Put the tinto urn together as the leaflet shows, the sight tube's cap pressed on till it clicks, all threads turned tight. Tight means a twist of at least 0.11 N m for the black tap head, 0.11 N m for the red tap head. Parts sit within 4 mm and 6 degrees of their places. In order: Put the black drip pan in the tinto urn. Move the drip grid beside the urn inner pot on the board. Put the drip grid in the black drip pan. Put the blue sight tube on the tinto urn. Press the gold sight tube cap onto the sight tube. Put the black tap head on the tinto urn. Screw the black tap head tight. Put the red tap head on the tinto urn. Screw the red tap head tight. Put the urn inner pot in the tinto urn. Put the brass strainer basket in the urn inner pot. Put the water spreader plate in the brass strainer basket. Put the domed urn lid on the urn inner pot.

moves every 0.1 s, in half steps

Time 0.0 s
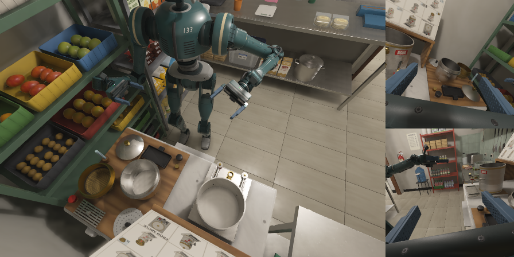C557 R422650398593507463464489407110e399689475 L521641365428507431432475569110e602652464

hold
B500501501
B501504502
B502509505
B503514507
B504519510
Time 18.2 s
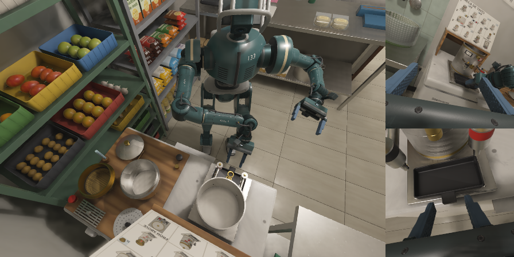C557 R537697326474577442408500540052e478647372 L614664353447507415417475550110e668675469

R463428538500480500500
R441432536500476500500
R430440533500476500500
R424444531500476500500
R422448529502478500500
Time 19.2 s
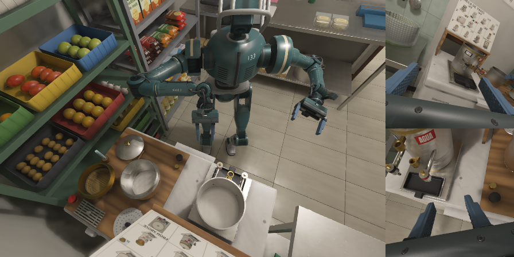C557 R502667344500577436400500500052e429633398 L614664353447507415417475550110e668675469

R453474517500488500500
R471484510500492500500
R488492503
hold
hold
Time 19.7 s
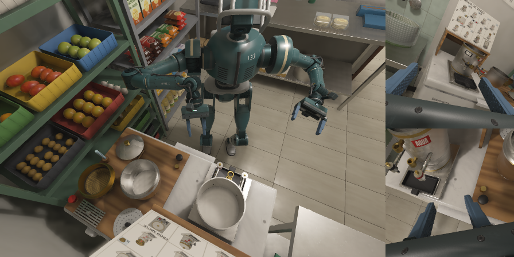C557 R495662346505577436400500493052e423633407 L614664353447507415417475550110e668675469

hold
B500499501
B501496505
B502491512
B502486519
B503481525
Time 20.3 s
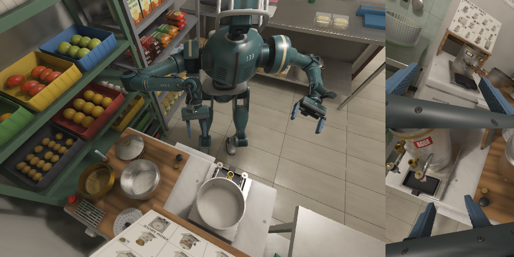C557 R495663344506577436400500490052e421633403 L614664355450507414415475547110e664675472

B504476530
B505472536
B506469540
B506467544
B507465546
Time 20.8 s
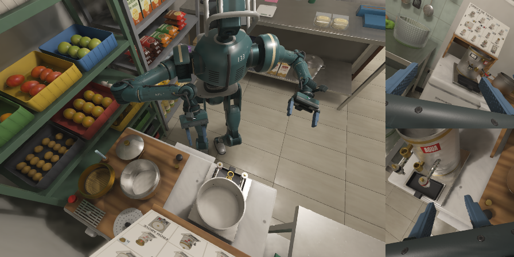C557 R496663335515577438403500477052e415633384 L612664362462507408410475535110e646675485

B507463548
B507462549
B507462550
B507463548
B507465545
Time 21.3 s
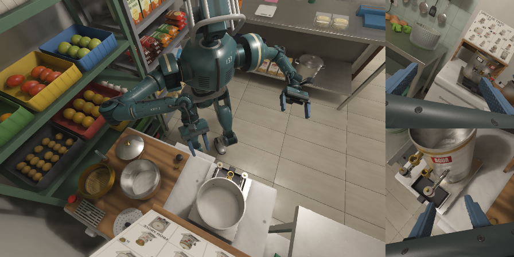C557 R499663324526577442408500460052e411633357 L609664371479507402405475518110e620675499

B507467543
B506470540
B505473535
B504477530
B503481525
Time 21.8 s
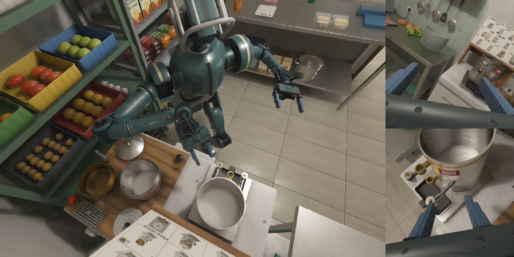C557 R503663317533577445414500449052e411633336 L605664377492507401403475506110e598675506

B502486519
B501491512
hold
hold
hold
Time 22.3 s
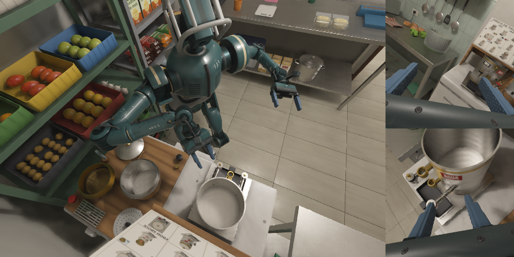C557 R504663314536577447417500444052e412633331 L604664380497507400403475501110e592675507

R478500493502518500500
R451500481506538500500
R426500473510556501500
R406500468512570501500
R396500465512578501500
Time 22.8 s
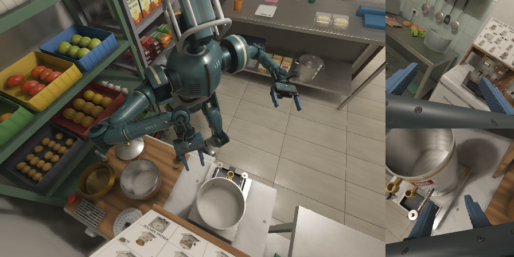C557 R493663310519580443404503473052e408633333 L604664380497507400403475501110e592675507

R392500467512582501500
R394500471512584501500
R394502473514584501480
R394504473512582499500e479496517
R395504475510582497500e468496522
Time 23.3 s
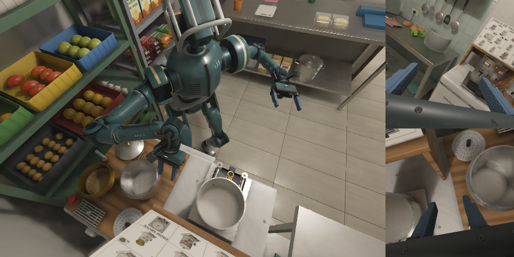C557 R461663301476587458415502552042e402633336 L604664380497507400403475501110e592675507

R399506477507582492500e466494526
R399508477503582488500e466492530
R401508479501582488500e466488532
R403508479501582488500e470496528
R407510480501580486500e476498524
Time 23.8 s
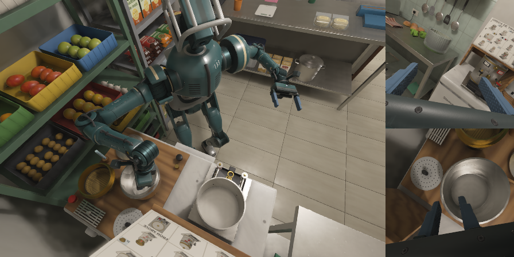C557 R435665295464592486475505597032e394631344 L604664380497507400403475501110e592674507

R407516482503580486500e476502524
R409518480501582488500
R411522480501580488500
R413530478499580488500
R415532478497580490500
